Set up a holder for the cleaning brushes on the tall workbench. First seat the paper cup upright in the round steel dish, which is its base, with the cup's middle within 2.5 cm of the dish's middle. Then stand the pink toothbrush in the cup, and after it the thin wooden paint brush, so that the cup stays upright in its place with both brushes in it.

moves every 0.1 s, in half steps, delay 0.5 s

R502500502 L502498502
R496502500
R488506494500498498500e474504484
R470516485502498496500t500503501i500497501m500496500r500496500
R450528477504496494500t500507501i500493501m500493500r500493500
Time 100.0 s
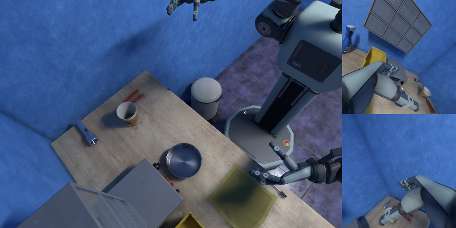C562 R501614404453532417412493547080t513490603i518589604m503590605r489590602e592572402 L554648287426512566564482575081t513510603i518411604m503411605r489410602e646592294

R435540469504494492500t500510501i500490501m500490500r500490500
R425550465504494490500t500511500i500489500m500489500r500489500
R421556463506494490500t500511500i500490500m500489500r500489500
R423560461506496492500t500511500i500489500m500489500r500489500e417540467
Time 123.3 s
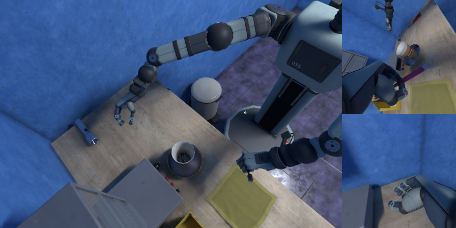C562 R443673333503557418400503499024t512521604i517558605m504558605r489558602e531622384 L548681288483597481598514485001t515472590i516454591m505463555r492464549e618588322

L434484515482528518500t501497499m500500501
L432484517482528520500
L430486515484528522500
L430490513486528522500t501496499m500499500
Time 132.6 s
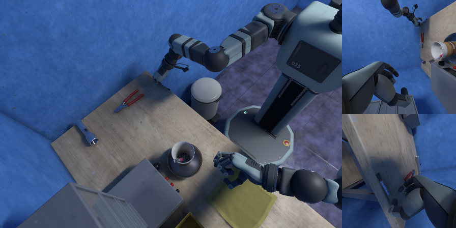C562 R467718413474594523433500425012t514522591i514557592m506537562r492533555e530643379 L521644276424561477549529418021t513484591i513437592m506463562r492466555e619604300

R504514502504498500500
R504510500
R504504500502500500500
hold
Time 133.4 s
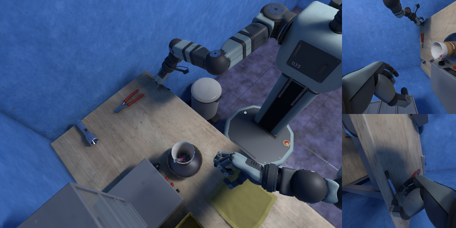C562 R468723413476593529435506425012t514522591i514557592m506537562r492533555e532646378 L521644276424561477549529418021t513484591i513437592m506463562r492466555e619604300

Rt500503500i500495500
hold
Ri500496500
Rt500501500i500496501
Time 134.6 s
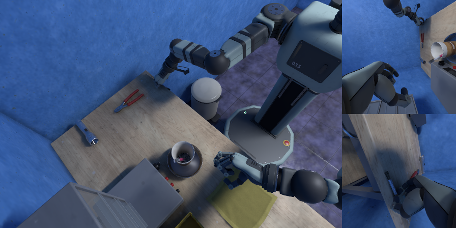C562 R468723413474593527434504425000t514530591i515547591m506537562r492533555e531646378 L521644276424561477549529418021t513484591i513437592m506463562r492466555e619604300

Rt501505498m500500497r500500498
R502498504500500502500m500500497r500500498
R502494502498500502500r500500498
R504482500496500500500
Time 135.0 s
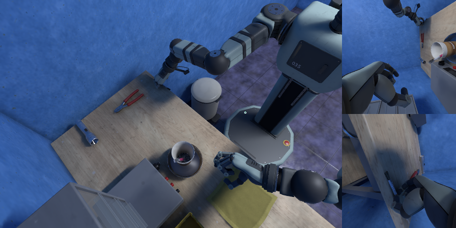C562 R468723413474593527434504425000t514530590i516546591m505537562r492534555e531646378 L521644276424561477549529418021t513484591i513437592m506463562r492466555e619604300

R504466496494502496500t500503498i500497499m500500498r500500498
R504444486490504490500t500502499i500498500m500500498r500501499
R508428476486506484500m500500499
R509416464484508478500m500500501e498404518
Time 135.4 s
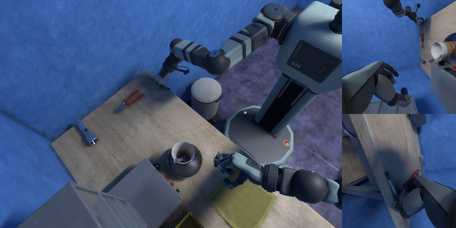C562 R468723413474593527434503425000t514530590i516546591m505537558r492534552e531646378 L521644276424561477549529418021t513484591i513437592m506463562r492466555e619604300

R509410454482508472500i501497499e504382528
R511410444479508470500e513386534
R513414438479510470500e517408532
R513420432479512470500e519424530
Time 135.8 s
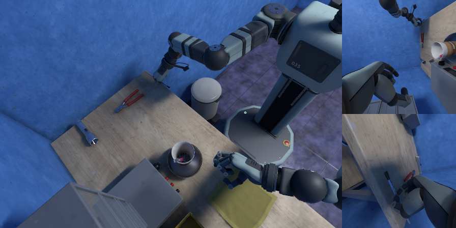C562 R468714411479595522433502426000t514530590i516546592m506537555r492534550e530641379 L521644276424561477549529418021t513484591i513437592m506463562r492466555e619604300

R515428430479512470500e517432538
R515434428478510472500e513446538
R515438424476510474500e507466530
R517444420476512472500t501503499i500497498r500500501
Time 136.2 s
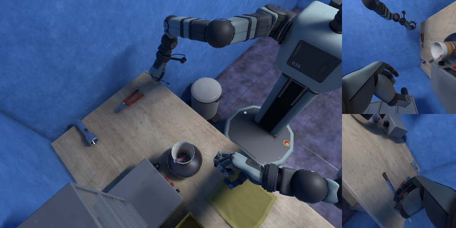C562 R470698401497599510429505429000t514530590i516546592m506537557r492535550e532618384 L521644276424561477549529418021t513484591i513437592m506463562r492466555e619604300

R519450418478512472500t501504499i500496498m500500499
R519454416478512474500t501504498i500496497r500501499
R518458414476514474500t501505498i501495497m500500498
R520464412474514474500m500500498r500501498
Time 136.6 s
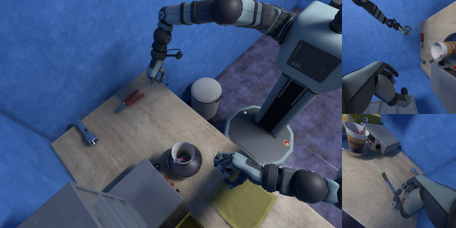C562 R474681383521597490425510434000t514530590i516546592m506537557r492535550e536603392 L521644276424561477549529417021t513484591i513437592m506463562r492466555e619604300

R520468412474514476500m500500498r500501498
R522474408476514476500
R522478406476514476500
R522482406474514476500
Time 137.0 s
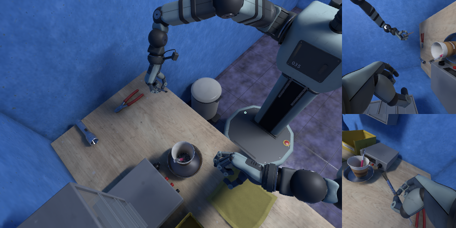C562 R477670364538588472422514439000t515530591i516546592m506537556r492535550e537599396 L521644276424561477549529418021t513484591i513437592m506463562r492466555e619604300

R524486404474516476500
R524490404474516476500e499524470
R524494404474516478500
R522496410476514482500
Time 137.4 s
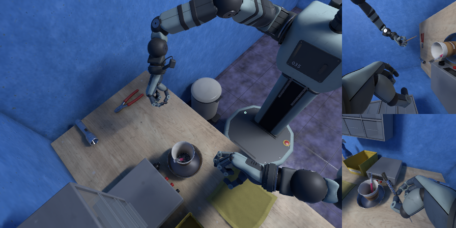C562 R481663343549573452419519445000t515530591i516546592m506537554r492536548e536599396 L521644276424561477549529418021t513484591i513437592m506463562r492466555e619604300

R521496424480512484500m500501499
R517498448486508488500t500503498i500497498m500501500
R511498470490506494500m500500502r500499502
R506498488
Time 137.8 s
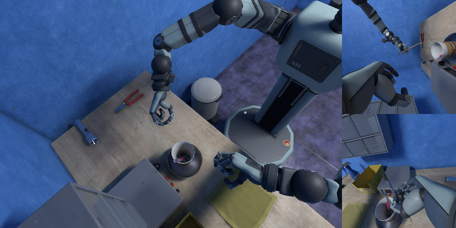C562 R486660322554552434416523450000t515530591i516546592m506537554r492536547e536602392 L521643276424561477549529418021t513484591i513437592m506463562r492466555e619604300

Rm500499503r500499502
R504500502500500500500r500499502
hold
hold
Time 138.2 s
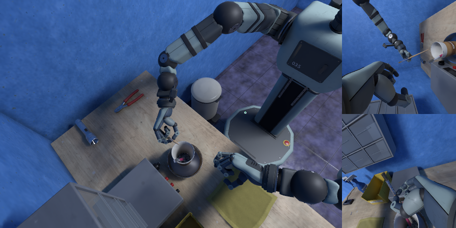C562 R489659306553537424415526454000t515530591i516546592m506538553r492536547e536606387 L521644275424561477549529418021t513484591i513437592m506463562r492466555e619604300

R502498502
hold
hold
hold
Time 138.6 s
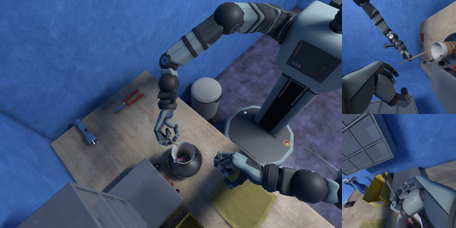C562 R489660305552536423415526454000t514530591i516546592m506537556r492535550e537607386 L521643276424561477549529417021t513484591i513437592m506463562r492466555e619604300

hold
hold
hold
hold
hold
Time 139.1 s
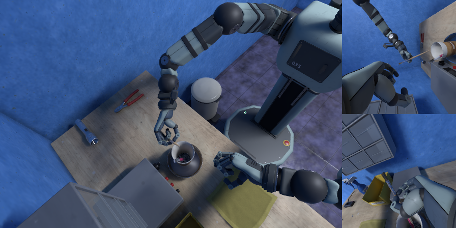C562 R489660305553536423415526454000t514530591i516546592m506537557r492535551e536607386 L521644276424561477549529418021t513484591i513437592m506463562r492466555e619604300

hold
hold
hold
hold
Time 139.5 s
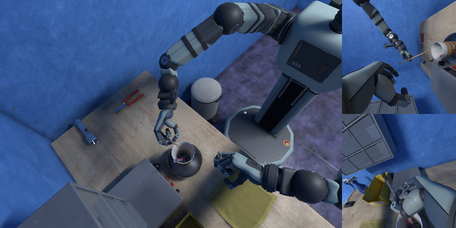C562 R489660305553536423415526454000t514530591i516546592m506537557r492535551e536607386 L521644276424561477549529418021t513484591i513437592m506463562r492466555e619604300

hold
hold
hold
hold
hold
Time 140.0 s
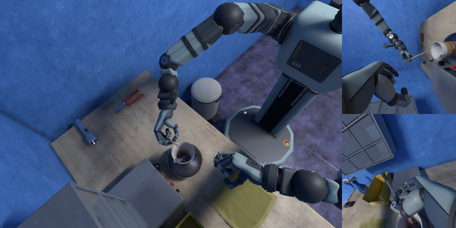C562 R489660305553536423415526454000t514530591i516546592m506537557r492535551e536607386 L521644276424561477549529418021t513484591i513437592m506463562r492466555e619604300

hold
hold
hold
hold
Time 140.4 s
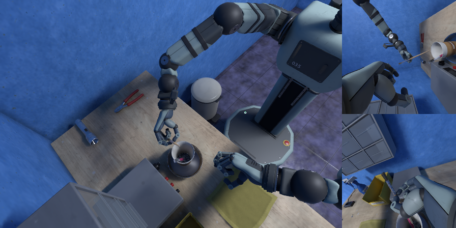C562 R489660305553536423415526454000t514530591i516546592m506537557r492535551e536607386 L521644276424561477549529418021t513484591i513437592m506463562r492466555e619604300

hold
R504506502
R502516502
R502534502
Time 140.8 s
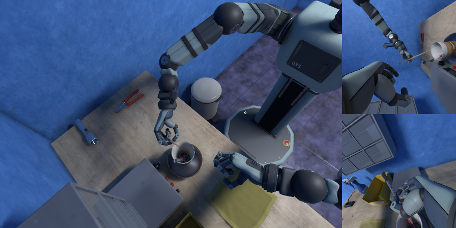C562 R489660305553536423415526454000t514530591i516546592m506537557r492535551e536607386 L521644276424561477549529418021t513484591i513437592m506463562r492466555e619604300

R502548502
R502562502502500500500
R500566502
R502564502
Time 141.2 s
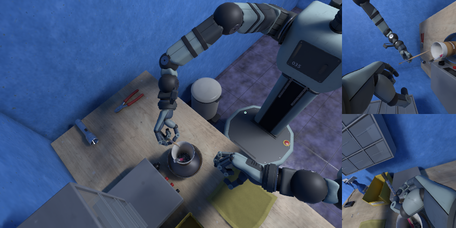C562 R489660305553536423415526454000t514530591i516546592m506537557r492535551e536607386 L521644276424561477549529418021t513484591i513437592m506463562r492466555e619604300

R502556504
R502542502
R504530502
R504516502
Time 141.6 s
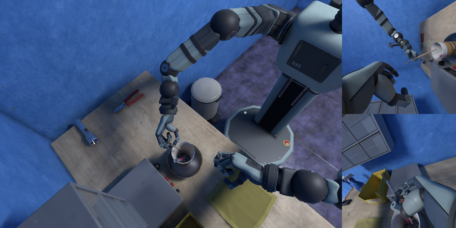C562 R489670306553536423415526454000t514530591i516546592m506537557r492535551e534612385 L521644276424561477549529418021t513484591i513437592m506463562r492466555e619604300

R502506502t500502500i500498499
R502502502t500501500i500499500
R504502502t500499500i500501500
hold
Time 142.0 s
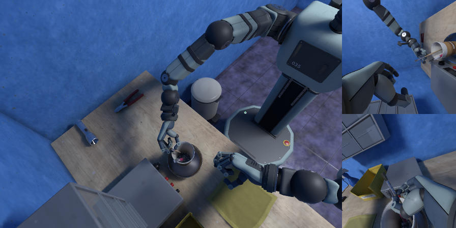C562 R488683306552537423415526454000t514530591i516546592m506537557r492535551e531621384 L521644276424561477549529418021t513484591i513437592m506463562r492466555e619604300

Rt500498500i500502500
Rt500496500i499505500m500500502r500500502
Rt500493501i499508500m500501503r500499503
Rt500494500i499508500m500500504r500499504
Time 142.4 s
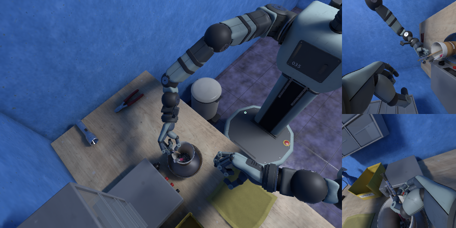C562 R488686306552537423415526454000t514530591i516546592m506537557r492535551e530622384 L521644276424561477549529418021t513484591i513437592m506463562r492466555e619604300

Rt500497500m500500504
hold
hold
Rr500500501
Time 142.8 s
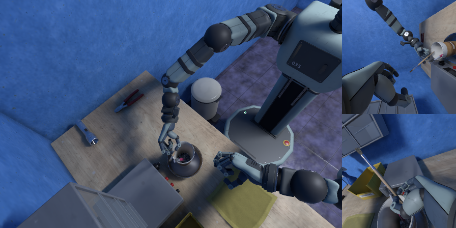C562 R488686306552537423415526454002t514528591i515548592m506537557r492534551e531623384 L521644276424561477549529418021t513484591i513437592m506463562r492466555e619604300

hold
hold
R502498504
R500496506
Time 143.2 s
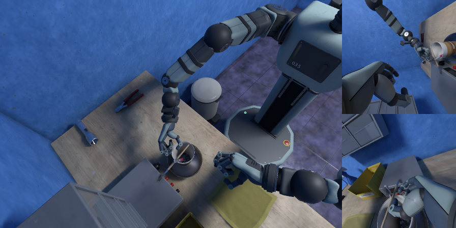C562 R488686306552537423415526454010t514523591i514556592m506537562r492533555e531623384 L521644276424561477549529418021t513484591i513437592m506463562r492466555e619604300

R498490510t500498500i500501500
R492482516t499495500i499505500
R486474524t499492500i499507500
R481468534
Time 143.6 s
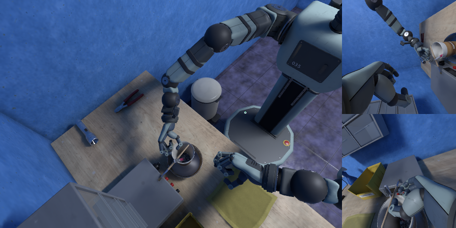C562 R489686306552537423415526454011t514523591i514556592m506537562r492533556e531623384 L521644276424561477549529418021t513484591i513437592m506463562r492466555e619604300

R477464544t500499500i500500499
R469462555t500498500i500502500e485496530
R461464565t499496500i499505500e481502536
R455468573t499491501i499509501
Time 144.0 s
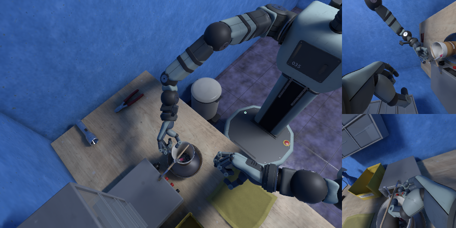C562 R487684308552537423415526455013t514521591i514557592m506537562r492533556e530621385 L521644275424561477549529418021t513484591i513437592m506463562r492466555e619604300

R451472579t499489505i499511505
R455476577t500488509i500508508
R463482565t500489511i500509511
R477488544t500493508
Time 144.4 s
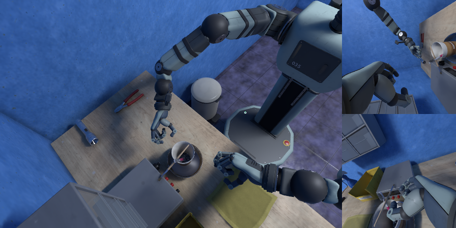C562 R481677317552537423415526455020t513517591i514562591m506537562r492533556e528618391 L521644276424561477549529418021t513484591i513437592m506463562r492466555e619604300

R488492526i500505505
R498494510t500499501
hold
R506498500
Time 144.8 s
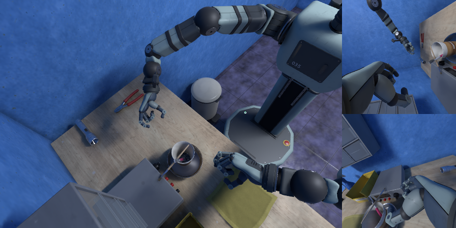C562 R471671333552537423415526454037t512505596i512574596m506537562r492533556e523619402 L521644276424561477549529417021t513484591i513437592m506463562r492466555e619604300

hold
hold
hold
R506498498
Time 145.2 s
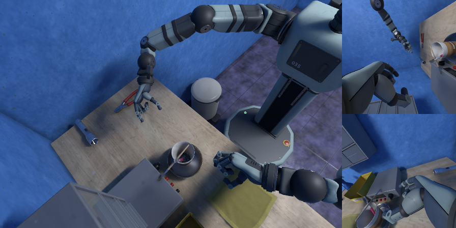C562 R467669340552537423415526454048t512498604i512581605m506537562r492533556e520622407 L521644276424561477549529417021t513484591i513437592m506463562r492466555e619604300

hold
hold
R506498500
hold
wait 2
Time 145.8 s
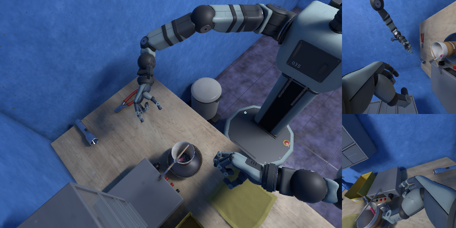C562 R467670340552537423415526454048t512498603i512581605m506537562r492533556e520622407 L521644276424561477549529417021t513484591i513437592m506463562r492466555e619604300

Rt500498501i500502500
Rt500495501i500505500
Rt500493500i500507499
Rt500494499
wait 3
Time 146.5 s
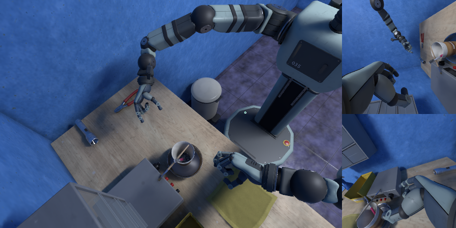C562 R467670340552537423415526454050t512497604i512582605m506537562r492533556e520622407 L521644276424561477549529417021t513484591i513437592m506463562r492466555e619604300

hold
R508498498502504500500t500503501i500497501
R510498496506508500500t500506501i500493501
R514496490512512500500t500510501i500490501
R518498486518518498500t500511500i500489500
R522498482522524498500t500511500i500490500
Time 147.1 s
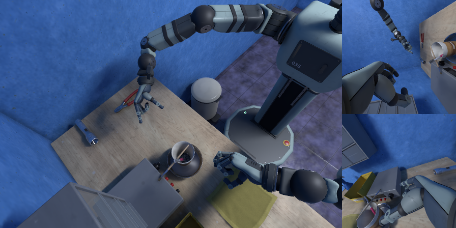C562 R467670340552537423415526454060t512490603i512588604m506537562r492533556e520622407 L521644276424561477549529418021t513484591i513437592m506463562r492466555e619604300

R524498482524528498500t500511500i500490500
R524498480526528496500t500511500i500489500
R524498480526528494500t500512500i500489500
R522498480526528490500t500510500i500489500
